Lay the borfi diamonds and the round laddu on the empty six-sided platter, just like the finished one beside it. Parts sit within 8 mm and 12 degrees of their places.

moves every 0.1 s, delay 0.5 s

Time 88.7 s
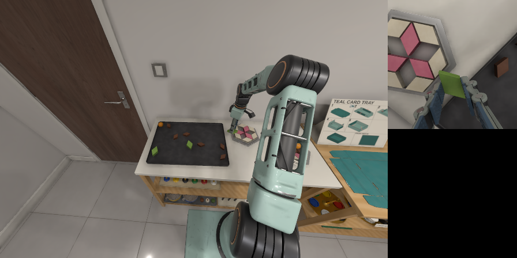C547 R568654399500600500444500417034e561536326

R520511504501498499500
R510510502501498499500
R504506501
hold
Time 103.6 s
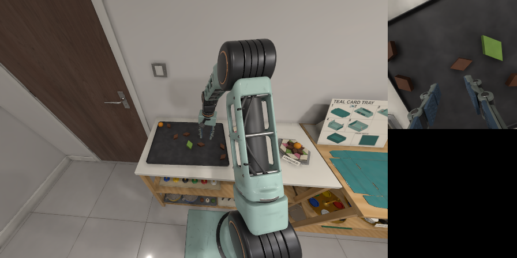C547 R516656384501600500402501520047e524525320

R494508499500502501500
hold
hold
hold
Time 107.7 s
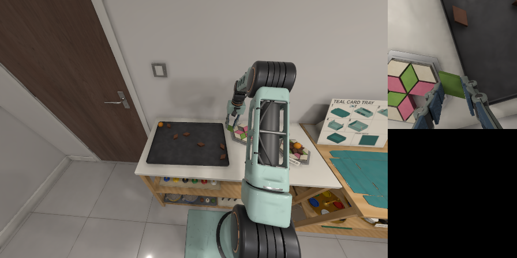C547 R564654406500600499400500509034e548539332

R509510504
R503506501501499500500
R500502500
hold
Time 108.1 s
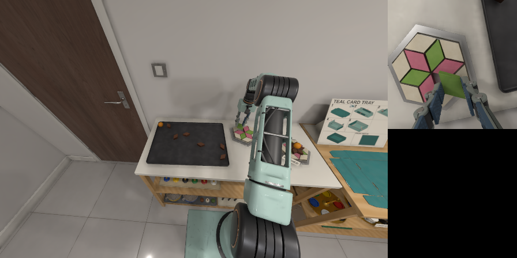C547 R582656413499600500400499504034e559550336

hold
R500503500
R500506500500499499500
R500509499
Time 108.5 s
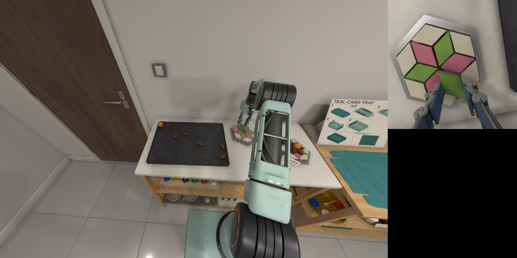C547 R586659414499600500400499501034e562556337

R500510500
R501509500
R500508500
R500506499
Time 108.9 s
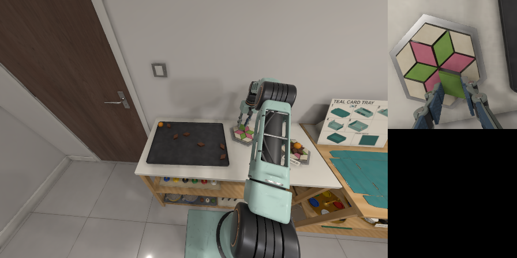C547 R586660414500600500400500501034e562555337

R500505500
hold
hold
hold
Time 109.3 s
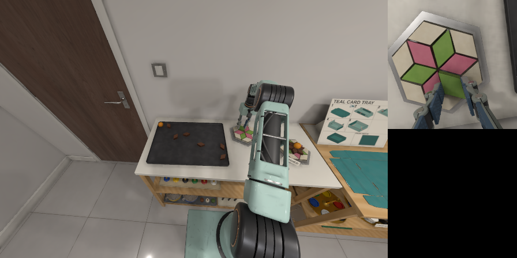C547 R586664414500600500400500500034e562557338

R500500500500500500505
hold
hold
hold
R500497500
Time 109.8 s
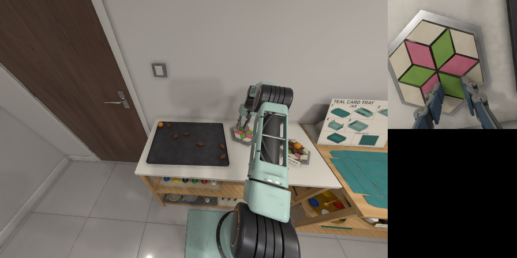C547 R586666414500600500400500500034e562558339

R500492500
R496485496500501500500
R489480489500502500500
R480480481500504500500
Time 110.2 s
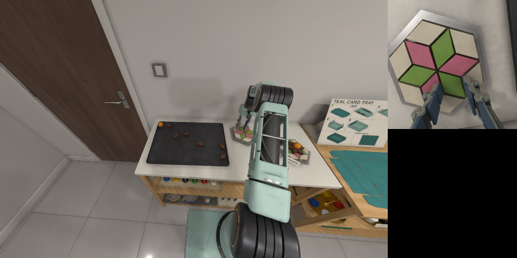C547 R586666414500600500400500500039e562558339

R472485473500504500500
R466491467500504501500
R463496464500504501500
R463498464499504500500
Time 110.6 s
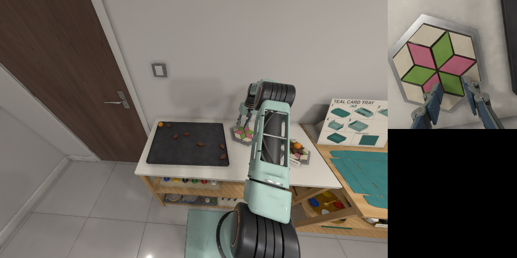C547 R585661413500600500400500501039e561556337

R463500464499504500500
R464501465499504501500
R466503466499504501500
R469505470499504500500
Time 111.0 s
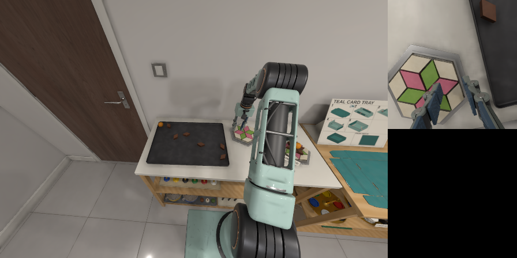C547 R572656401500600501400500507039e555539331

R475507476499504500500
R483509484499504501500
R492510491499503501500
R496508496499502500500
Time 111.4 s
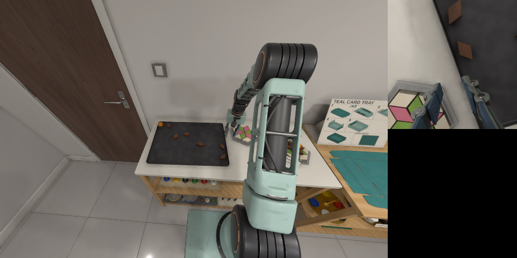C547 R557656386500600501401500513039e546527323

R498503499500501500500
hold
hold
hold
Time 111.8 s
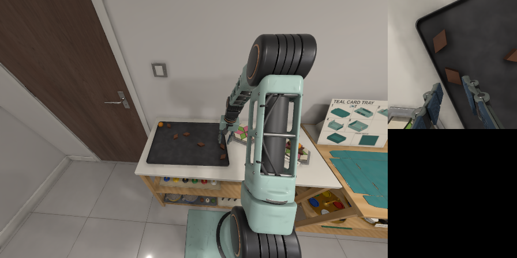C547 R547659376500600500402500519039e540523319

R500505501
R500511501
R500514501
R500513500
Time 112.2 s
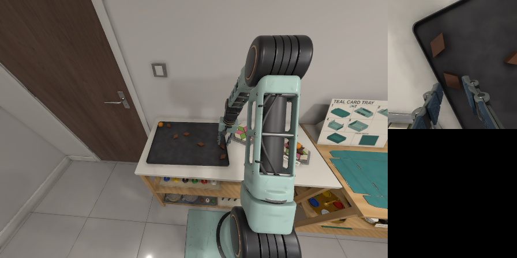C547 R546661376500600500402500520039e540523320

R500510500
R500508500500500500491
hold
R500502500
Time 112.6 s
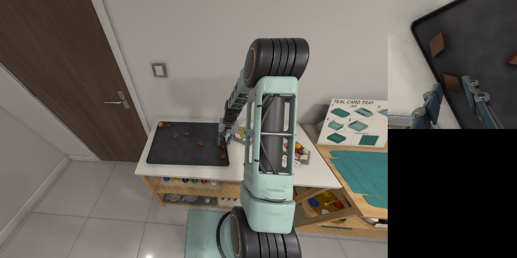C547 R546664376500600500402500520039e540525321

R500501500500500500493
hold
hold
R500500500500500500496
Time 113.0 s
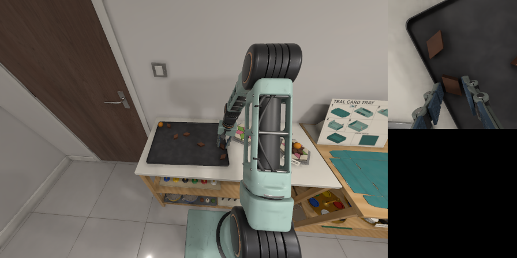C547 R546668376500600500402500520034e540528324

hold
hold
hold
hold
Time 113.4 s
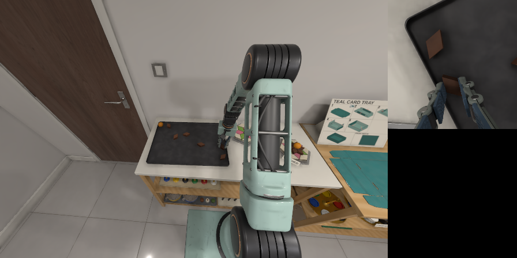C547 R546668376500600500402500520026e540528324

R500494500
R501488500
R503479501500502500500
R508473504500504500500
R520472510500506500500
R531475516500506500500
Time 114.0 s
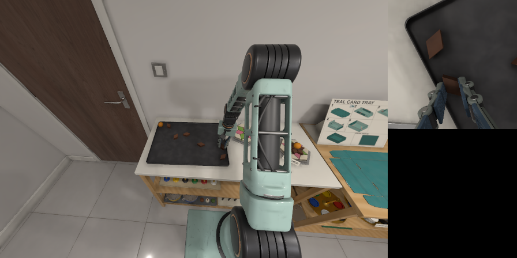C547 R546668376500600500402500520025e540528324

R539484521500507500500
R544492523500507500500
R546498523500507500500
R545500523500507500500
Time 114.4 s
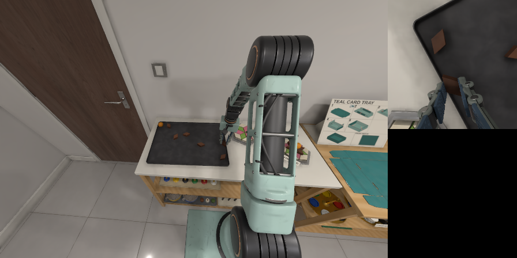C547 R549658377500600500403500524025e540524320

R543501522500507500500
R540502521500507499500
R533504517501507499500
R526506513501507500500
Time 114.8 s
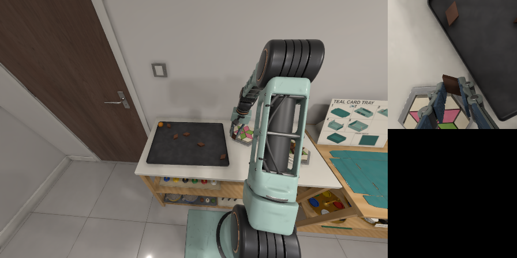C547 R566652386500600500406500534025e547525321

R517507509501506500500
R509507505501504499500
R503504502
hold
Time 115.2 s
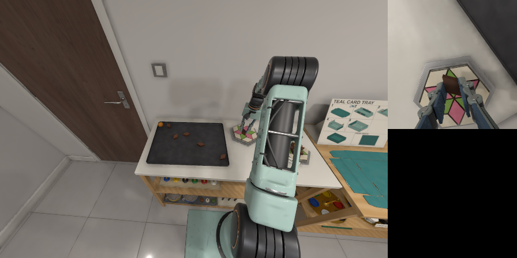C547 R584652396500600499410500544025e555534327

R500500500500500500500
hold
hold
R501503500
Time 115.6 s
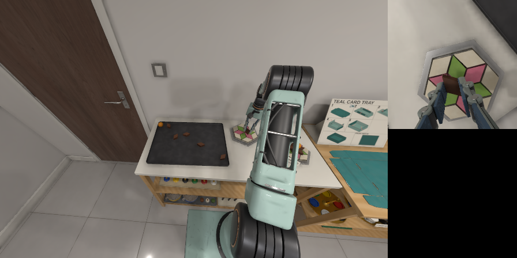C547 R591655399500600500414500550025e559540330

R501507500
R501511500
R500512499
R500511499
R500510500
R500508501
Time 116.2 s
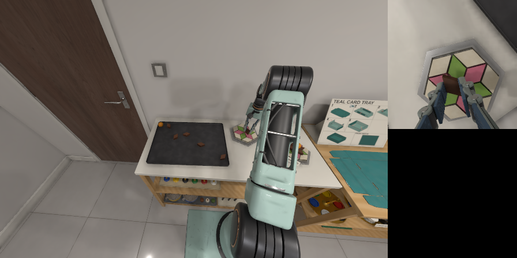C547 R591656399500600500414500551025e559541330

R500505500
hold
hold
R500500500
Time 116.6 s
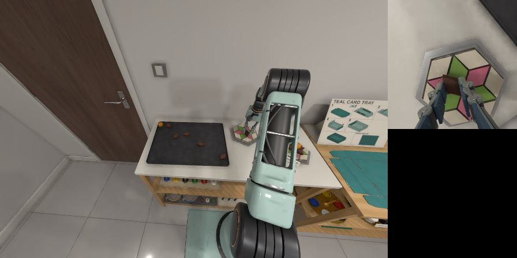C547 R591661399500600500414500551025e560543332

hold
R500500500500500500505
hold
hold
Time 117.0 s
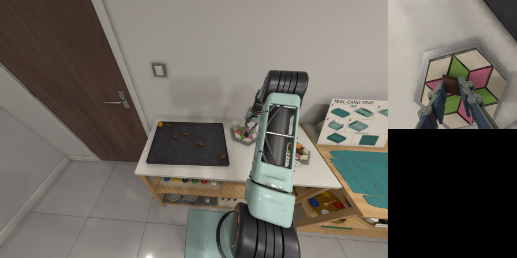C547 R591663399500600500414500551025e560545332

hold
hold
R499495500
R497488500
R487483501500502500500
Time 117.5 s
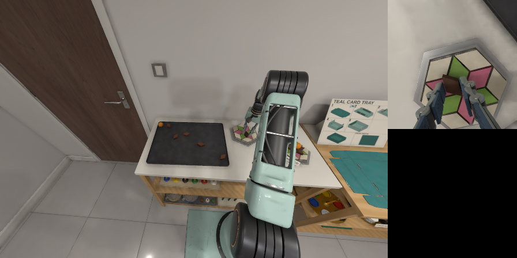C547 R591663399500600500414500551030e560545332

R474483502500503500508
R460488502500504500500
R453493502500505500500
R450497502500505500500
R448499502500505500500
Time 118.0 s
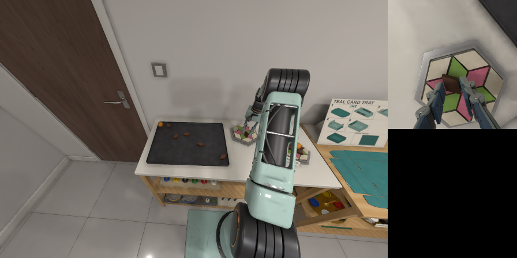C547 R590660399500600500414500551030e560543332

R448500502500505500500
R449500503500505500500
R449500502500505501500
R448500502500504501500
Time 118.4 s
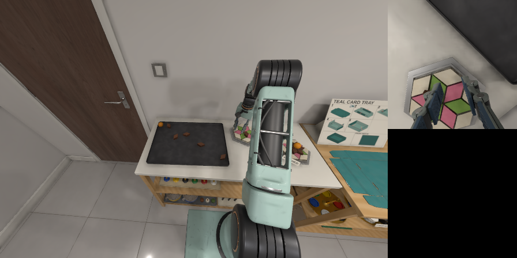C547 R572655400500600500417500556038e551537330

R448500502500504500500
R449500502500505500500
R449500502500505501500
R448500502500505501500
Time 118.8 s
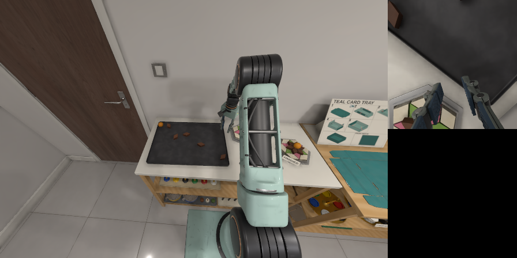C547 R553655400501600500421500562038e538535330

R448500503500505500500
R448501503500504500500
R450502502500504500500
R453504502500505501500
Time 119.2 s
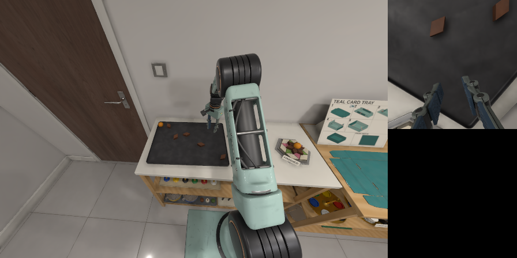C547 R530655401501600500426500567038e526535329

R459507502500505501500
R468510501500505500500
R481511501501504500500
R491510501501503501500
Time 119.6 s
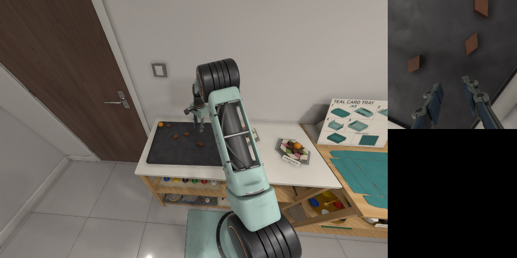C547 R505655402500600500431500573038e515537329

R497506500
hold
hold
hold
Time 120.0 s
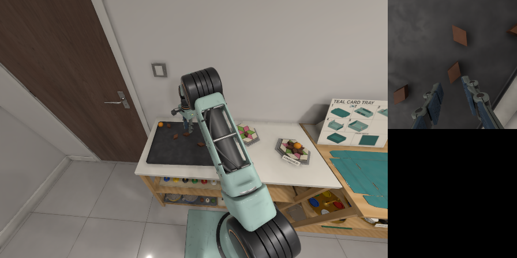C547 R489659403501600499437501578038e505543329

R500505501
R500510501500501500500
R500513500
R500513500
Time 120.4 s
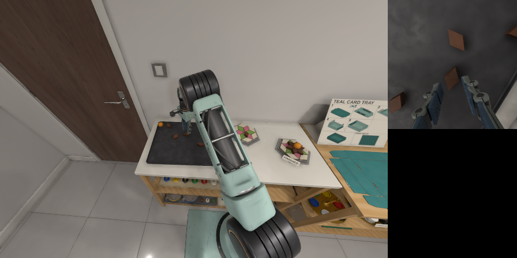C547 R488661403500600500439500579038e504545330

R500511500
R500507501500500500493
R500504500
hold
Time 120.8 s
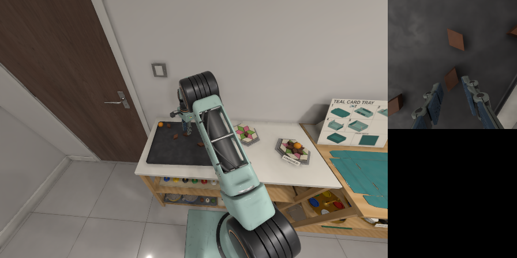C547 R488664403500600500439500580038e504546330

hold
hold
R500500500500500500492
hold
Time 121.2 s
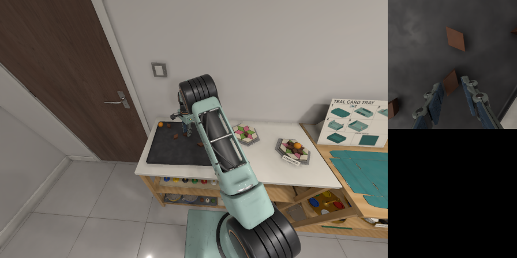C547 R488668403500600500439500580032e503549332

hold
hold
hold
hold
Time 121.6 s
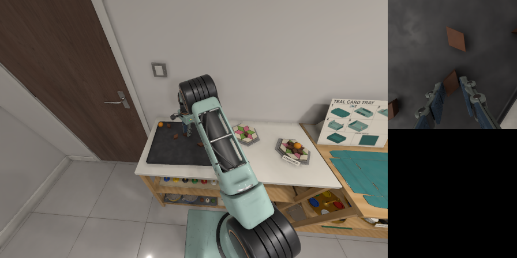C547 R488668403500600500439500580029e503549332

R500493500
R501485500
R507474500500503500500
R516468500500506500500
R532470500500508500500
R546478500499508500500
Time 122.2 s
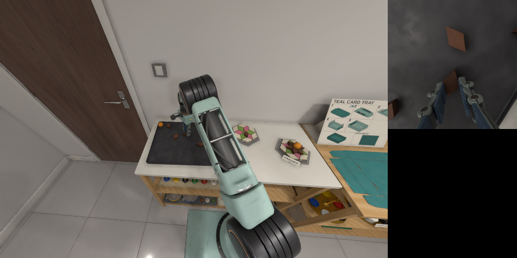C547 R488668403500600500439500580025e503549332

R554488500499508500500
R557495500500509500500
R558499499500509500500
R557500499500508500500
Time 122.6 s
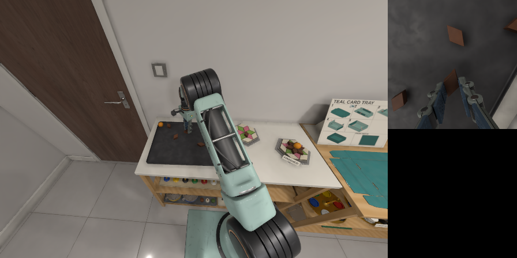C547 R491658403500600500443500582025e506543329

R557500500500508499500
R557500500499508499500
R557500500499508499500
R556500499500509500500
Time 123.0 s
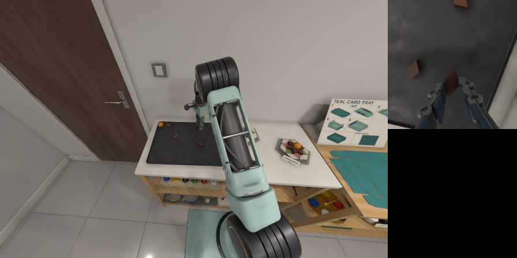C547 R513652403500600500454500589025e515536328

R556500499501509500500
R558500500500508499500
R557500500500508499500
R557501499500508500500
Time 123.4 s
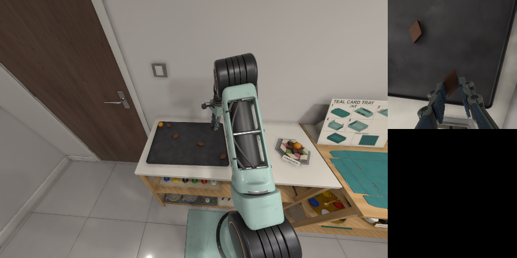C547 R534652403500600500464500593025e526535330

R555501499500508500500
R553501500500509500500
R546503500501509499500
R537506499501508499500
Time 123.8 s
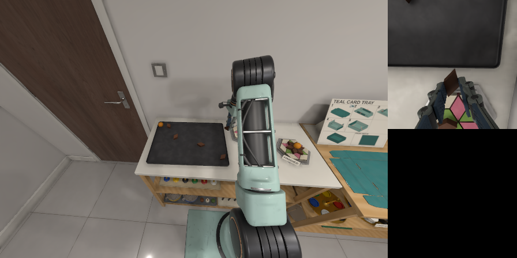C547 R562652403500600500477500597025e537537332

R525507500500506499500
R514507501500505500500
R505505500
hold
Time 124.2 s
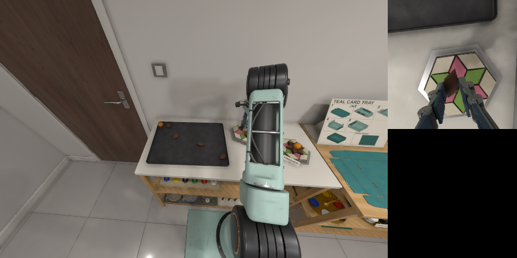C547 R583652403500600499488501599025e550542334

hold
hold
R500503500
R500507500
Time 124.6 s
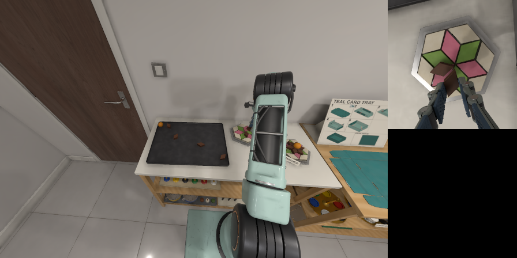C547 R598655403500600500500500600025e556548335

R500511500
R500512500
R500512500
R500510500
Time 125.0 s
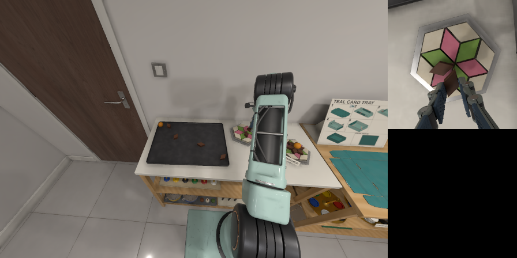C547 R598655402500600500501500600025e556548335

R500507500
R500505500
hold
hold
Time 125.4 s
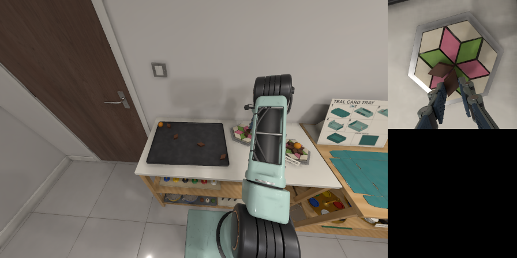C547 R598659403500600500501500600025e557550336

hold
R499500500500501500505
hold
R500500500500500500500
